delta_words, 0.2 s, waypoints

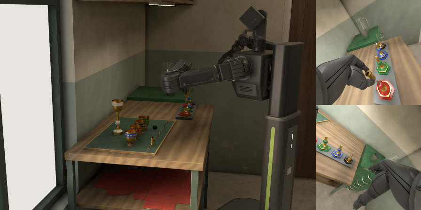R 451 365 2628, 0 100 0, -90 0 43, 81, tips 13 -10 103, 18 89 104, 3 90 105, -11 90 102, -24 88 86. L 164 481 2344, 20 98 7, 32 0 -95, 3, tips 13 -28 104, 14 -51 105, 6 -37 55, -8 -35 49, -18 -34 45. Base. Camera 1394, 0 23 97, 100 -1 0

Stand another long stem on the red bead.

R right 0t500500500 L right 2 down 5 away 1 close 3t501495499i501505499m500500500r500500500l499500500 B500500500
